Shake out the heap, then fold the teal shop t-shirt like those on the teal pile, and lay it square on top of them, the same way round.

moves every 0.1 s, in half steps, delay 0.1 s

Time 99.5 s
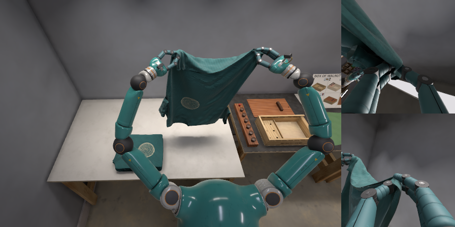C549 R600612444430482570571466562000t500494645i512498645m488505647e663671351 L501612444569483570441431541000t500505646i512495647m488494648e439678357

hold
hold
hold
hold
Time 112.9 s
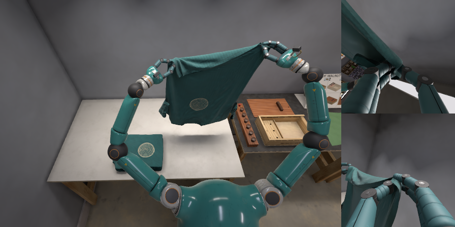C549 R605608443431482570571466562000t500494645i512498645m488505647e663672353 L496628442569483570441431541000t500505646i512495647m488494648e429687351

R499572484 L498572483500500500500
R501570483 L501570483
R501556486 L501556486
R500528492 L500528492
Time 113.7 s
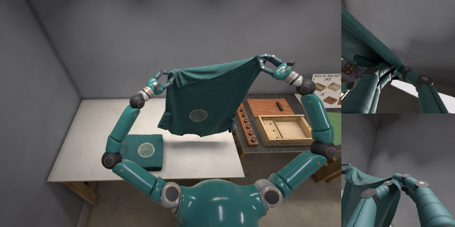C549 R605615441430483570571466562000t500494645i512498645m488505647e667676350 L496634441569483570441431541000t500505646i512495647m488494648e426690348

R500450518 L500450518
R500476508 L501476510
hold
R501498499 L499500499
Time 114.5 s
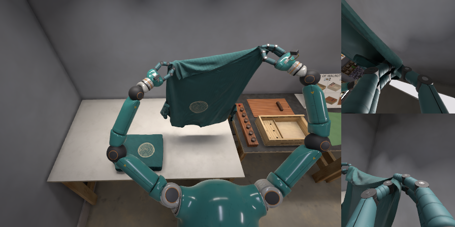C549 R605609444430483570571466562000t500494645i512498645m488505647e662672354 L496628444569483570441431541000t500505646i512495647m488494648e430688352

hold
hold
hold
hold
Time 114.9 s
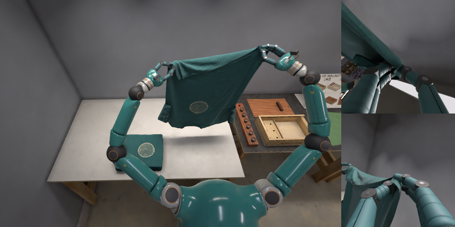C549 R605609444430483570571466562000t500494645i512498645m488505647e662672354 L496628444569483570441431541000t500505646i512495647m488494648e430688352

hold
hold
hold
hold
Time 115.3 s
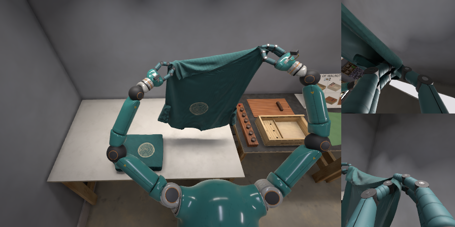C549 R605609444430483570571466562000t500494645i512498645m488505647e662672354 L496628444569483570441431541000t500505646i512495647m488494648e430688352

hold
hold
hold
hold
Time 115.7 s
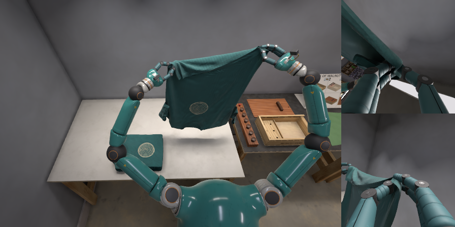C549 R605609444430483570571466562000t500494645i512498645m488505647e662672354 L495628444569483570441431541000t500505646i512495647m488494648e430688352

hold
hold
hold
hold
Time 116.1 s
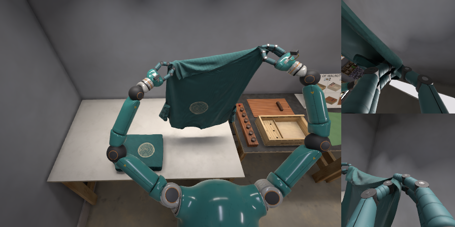C549 R605609444430483570571466562000t500494645i512498645m488505647e662672354 L496628444569483570441431541000t500505646i512495647m488494648e430688352

hold
hold
hold
hold
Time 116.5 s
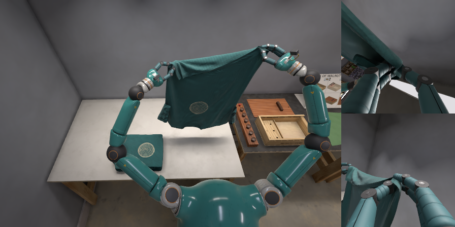C549 R605609444430483570571466562000t500494645i512498645m488505647e662672354 L496628444569483570441431541000t500505646i512495647m488494648e430688352

hold
hold
hold
hold
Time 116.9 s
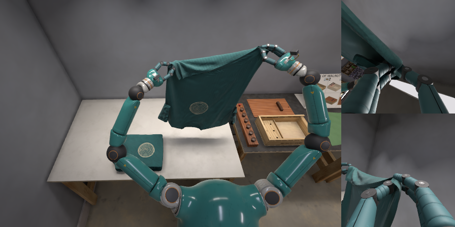C549 R605609444430483570571466562000t500494645i512498645m488505647e662672354 L496628444569483570441431541000t500505646i512495647m488494648e430688352

hold
hold
hold
hold
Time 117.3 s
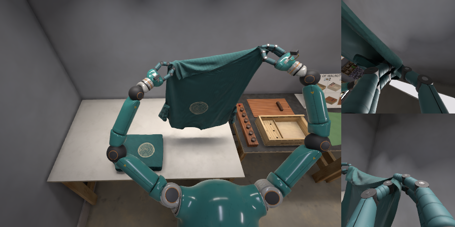C549 R605609444430483570571466562000t500494645i512498645m488505647e662672354 L496628444569483570441431541000t500505646i512495647m488494648e430688352

hold
hold
hold
hold
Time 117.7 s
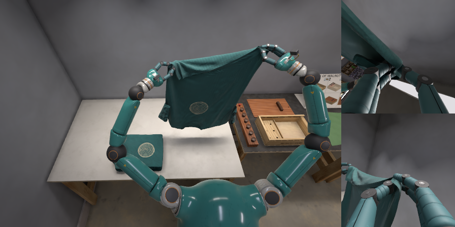C549 R605609444430483570571466562000t500494645i512498645m488505647e662672354 L496628444569483570441431541000t500505646i512495647m488494648e430688352

hold
hold
hold
hold
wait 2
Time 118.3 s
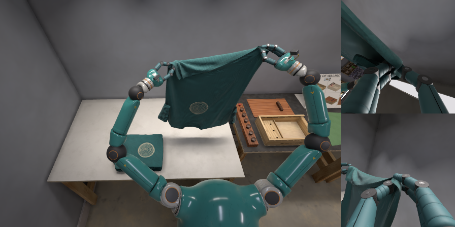C549 R605609444430483570571466562000t500494645i512498645m488505647e662672354 L496628444569483570441431541000t500505646i512495647m488494648e430688352

hold
hold
Rm500472483
hold
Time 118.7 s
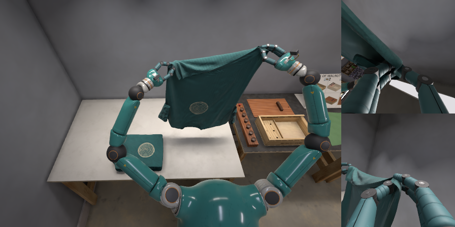C549 R605609444430483570571466562000t500494645i512498645m488505647e662672354 L495628444569483570441431541000t500505646i512495647m488494648e430688352

hold
hold
hold
hold
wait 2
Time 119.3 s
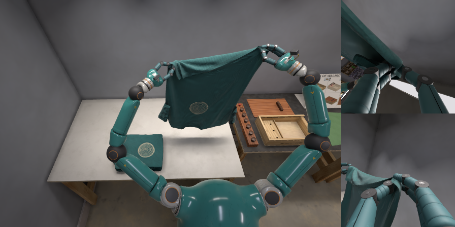C549 R605609444430483570571466562000t500494645i512497645m488505647e662672354 L496628444569483570441431541000t500505646i512495647m488494648e430688352

R500500500 B503500500
B514501499
B529502498
B542502498
B548502498
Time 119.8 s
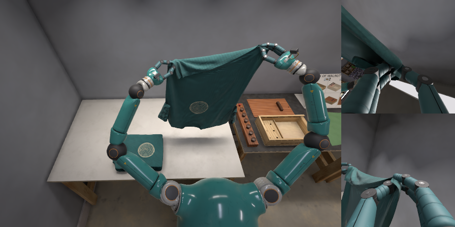C549 R605608450431482570571466562000t500494645i512497644m488505647e661672364 L496627450569482570441431541000t500505646i512495647m488494648e429687363

B543502498
B529501498
B511500499
hold
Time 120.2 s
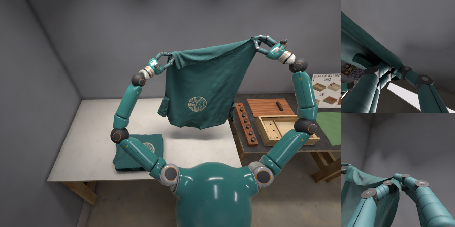C549 R605609470431483570571466562000t500494645i512497644m488505647e661672377 L495629470570483570441431542000t500505646i512495647m488494648e429688378

hold
hold
hold
L500502506
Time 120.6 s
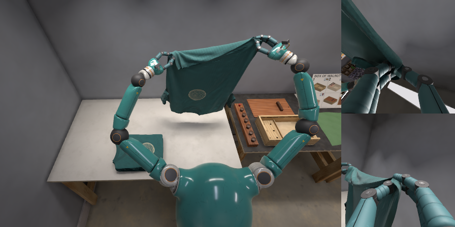C549 R605609466431483570571466561000t500494645i512497644m488505647e661672376 L496628467570483570441431542000t500505646i512495647m488494648e429688377

hold
hold
hold
hold
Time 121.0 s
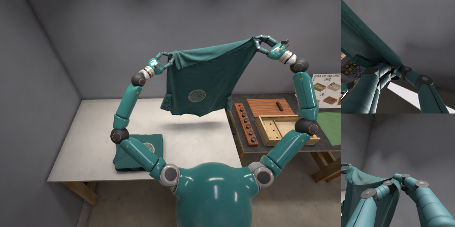C549 R605609467431483570571466561000t500494645i512497644m488505647e661672376 L496628467570483570441431542000t500505646i512495647m488494648e429688377

hold
hold
hold
hold
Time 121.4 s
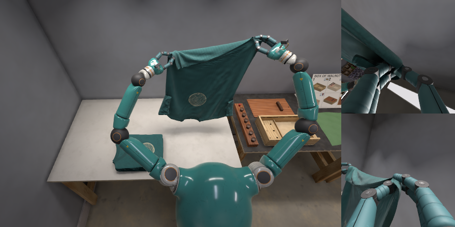C549 R605609467431483570571466561000t500494645i512497644m488505647e661672376 L496628468570483570441431542000t500505646i512495647m488494648e429688377

hold
hold
hold
hold
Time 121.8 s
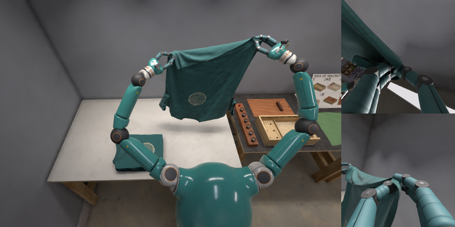C549 R605609467431483570571466561000t500494645i512497644m488505648e661672376 L496628468570483570441431542000t500505646i512495647m488494648e429688377

hold
hold
hold
hold
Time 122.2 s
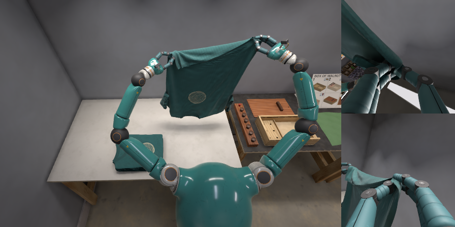C549 R605609467431483570571466561000t500494645i512497644m488505648e661672376 L496628468570483570441431542000t500505646i512495647m488494648e429688377

hold
hold
hold
hold
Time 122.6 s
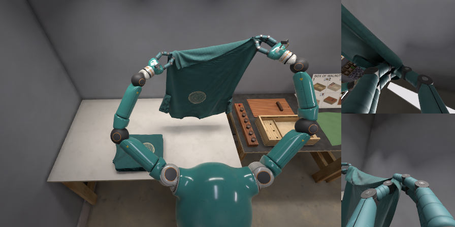C549 R605609467431483570571466561000t500494645i512497644m488505647e661672376 L496628468570483570441431542000t500505646i512495647m488494648e429688377

hold
hold
hold
hold
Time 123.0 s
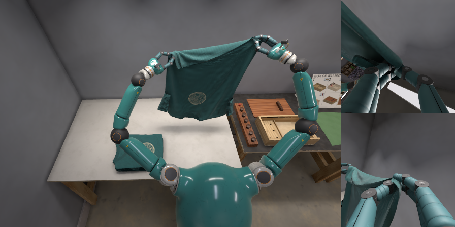C549 R605609467431483570571466561000t500494645i512497644m488505647e661672376 L496628468570483570441431542000t500505646i512495647m488494648e429688377

hold
hold
hold
hold
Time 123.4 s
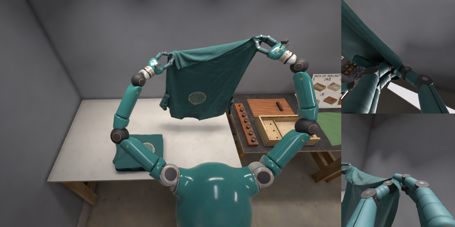C549 R605609467431483570571466561000t500494645i512497644m488505647e661672376 L496628468570483570441431542000t500505646i512495647m488494648e429688377

hold
hold
hold
hold
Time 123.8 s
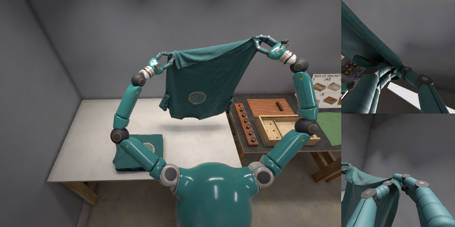C549 R605609467431483570571466561000t500494645i512497644m488505647e661672376 L496628468570483570441431542000t500505646i512495647m488494648e429688377

hold
hold
hold
hold
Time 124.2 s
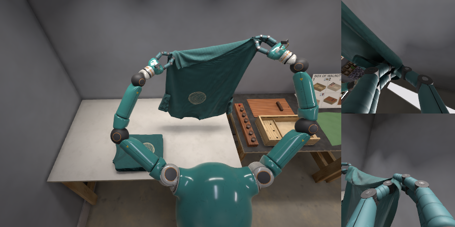C549 R605609467431483570571466561000t500494645i512497644m488505647e661672376 L496628468570483570441431542000t500505646i512495647m488494648e429688377

hold
hold
hold
hold
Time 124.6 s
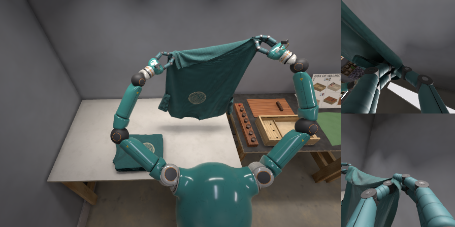C549 R605609467431483570571466561000t500494645i512497644m488505648e661672376 L496628468570483570441431542000t500505646i512495647m488494648e429688377

hold
hold
hold
hold
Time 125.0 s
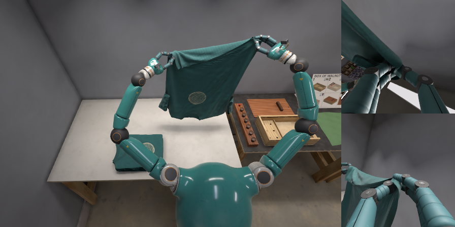C549 R605609467431483570571466561000t500494645i512497644m488505648e661672376 L496628468570483570441431542000t500505646i512495647m488494648e429688377

hold
hold
hold
hold
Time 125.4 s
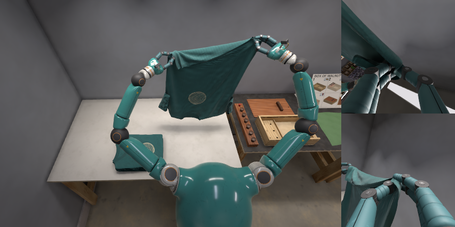C549 R605609467431483570571466561000t500494644i512497644m488505648e661672376 L496628468570483570441431542000t500505646i512495647m488494648e429688377

hold
hold
hold
hold
hold
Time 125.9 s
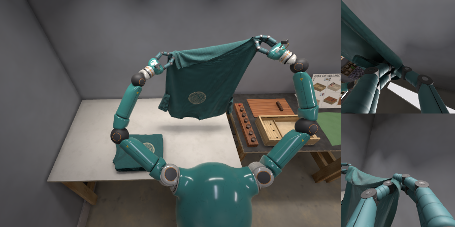C549 R605609467431483570571466561000t500494644i512497644m488505648e661672376 L496628468570483570441431542000t500505646i512495647m488494648e429688377

hold
hold
hold
hold
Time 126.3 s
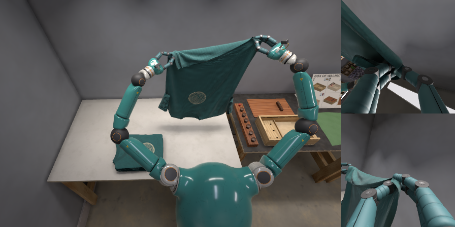C549 R605609467431483570571466561000t500494644i512497644m488505648e661672376 L496628468570483570441431542000t500505646i512495647m488494648e429688377

hold
hold
hold
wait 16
R498502513499502501500 L498502513499498499500
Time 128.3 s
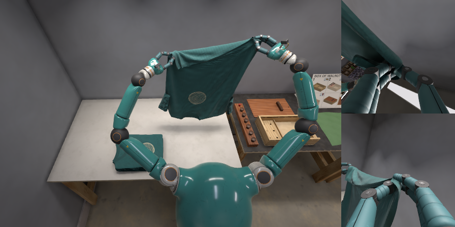C549 R605609467431483570571466561000t500494644i512497644m488505648e661672376 L496628468570483570441431542000t500505646i512495647m488494648e429688377

R496506528499504501500 L494506527499496499500
R491512546498506504500 L494512544497494497500
R490514558497506506500 L490514555496492496500
R490516566495508507500 L490518563496492496500
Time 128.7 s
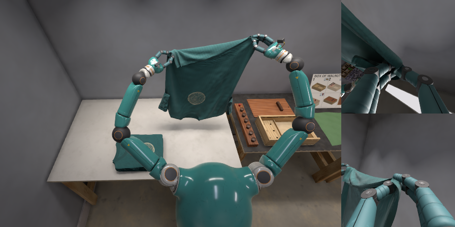C549 R604611476434482573574469559000t500494644i512497644m488505648e657672381 L494630476566483573438433541000t500505646i512495647m488494648e432688381

R489518569495508507500 L491520568496492496500
R492520572495510507500 L494522570495490494500
R496522571495510507500 L495522569493490495500
R498524569497512508500 L497522568496490498500
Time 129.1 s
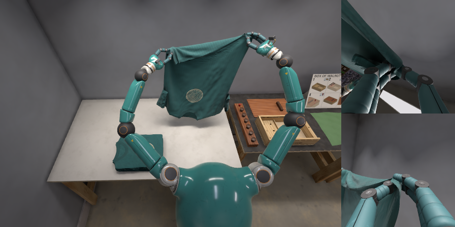C549 R602615491440482578579475555000t500494644i512497644m488505647e650673389 L493635491561483577433437539000t500505646i512495647m488494648e437689388

R498524569497514508500 L499524568497488500500
R499526571497514508500 L501526569497486500500
R499524568497514508500 L501524567497486500500
R500524559498512507500 L500522559497488503500
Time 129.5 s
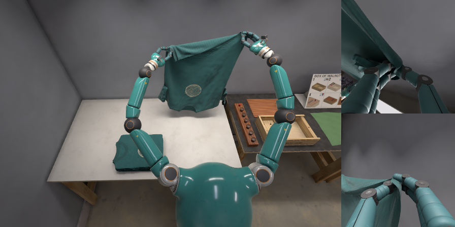C549 R602621506449481584586481548000t500494645i512497644m488505647e641675396 L493640506554485583430437534000t500505646i512495647m488494648e445689396

R498520548498510507500 L502520550497490503500
R498516537498508504500 L501516537499492501500
R500512527498508504500 L499512525500494500500
R501506513 L498506513
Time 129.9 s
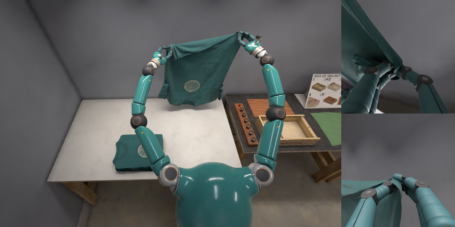C549 R602625515455480587589485543000t500494645i512497644m488505647e634676400 L493644514549487586429437531000t500505646i512495647m488494648e452689400

hold
hold
R501498499
L500500500
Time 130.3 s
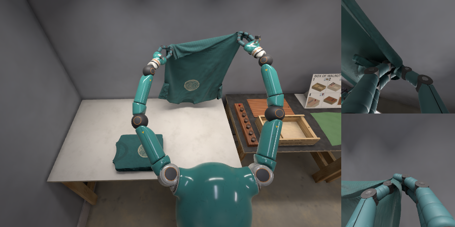C549 R602625515456480587589485542000t500494645i512497644m488505647e633676401 L493644515549487586429437531000t500505646i512495647m488494648e452689401

hold
R500498500
R500496500
hold
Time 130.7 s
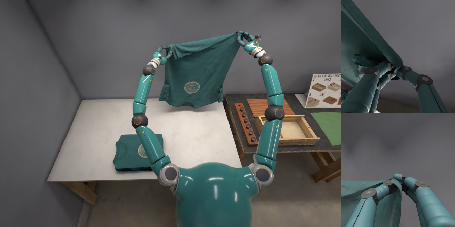C549 R602625515456480587589485542000t500494645i512497644m488505647e633676401 L493644515549487586429437531000t500505646i512495647m488494648e452689401

hold
hold
hold
hold
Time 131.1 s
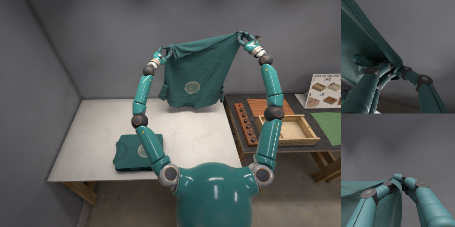C549 R602625515456480587589485542000t500494645i512497644m488505647e633676401 L493644515549487586429437531000t500505646i512495647m488494648e452689401

hold
hold
hold
hold
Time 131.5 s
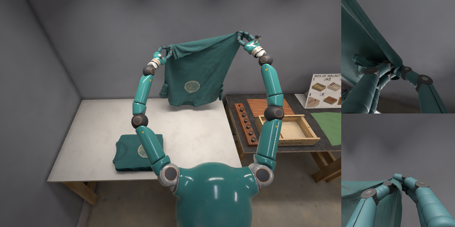C549 R602625515456480587589485542000t500494645i512497644m488505647e633676401 L493644515549487586429437531000t500505646i512495647m488494648e452689401

hold
hold
hold
hold
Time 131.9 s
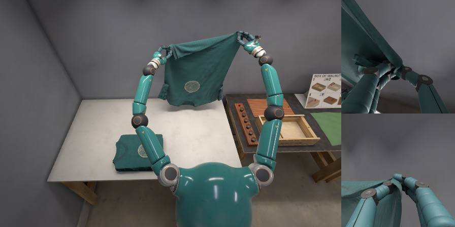C549 R602625515456480587589485542000t500494645i512497644m488505647e633676401 L493644515549487586429437531000t500505646i512495647m488494648e452689401

hold
hold
hold
hold
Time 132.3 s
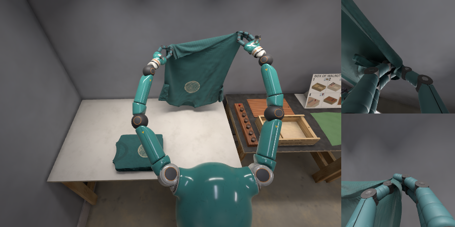C549 R602625515456480587589485542000t500494645i512497644m488505647e633676401 L493644515549487586429437531000t500505646i512495647m488494648e452689401

hold
hold
hold
hold
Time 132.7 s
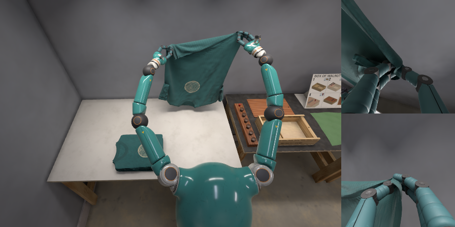C549 R602625515456480587589485542000t500494645i512497644m488505647e633676401 L493644515549487586429437531000t500505646i512495647m488494648e452689401

hold
hold
hold
hold
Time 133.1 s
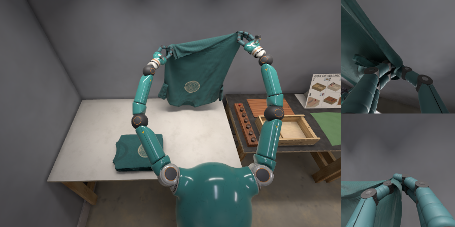C549 R602625515456480587589485542000t500494645i512497644m488505647e633676401 L493644515549487586429437531000t500505646i512495647m488494648e452689401

hold
hold
R500512497499498496500 L499512499498502504500
R502528493499496493500 L499526496497502508500
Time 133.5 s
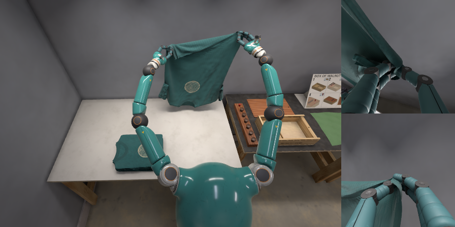C549 R602626515455481587589484543000t500494645i512497644m488505647e634676401 L493645515550488586430436532000t500505646i512495647m488494648e452690401

R503542489496492490500e545510487 L499540490498502513500
R502552485494490487500 L499550487499504517500
R501558480494490484500 L498560483498506518500
R501566477495490483500 L500564479496508520500
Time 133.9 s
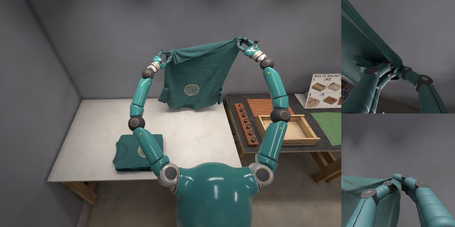C549 R602637512448488585584478549000t500494644i512497644m488505647e644679397 L492656512553495585438429534000t500505646i512496646m488494648e446693398

R501562472497488481500 L500562473497508524500
R502558466495488480500 L500558470500508527500
R502556460497490479500 L499556466502508526500
R501554456498490480500t500530480 L499552460502510526500
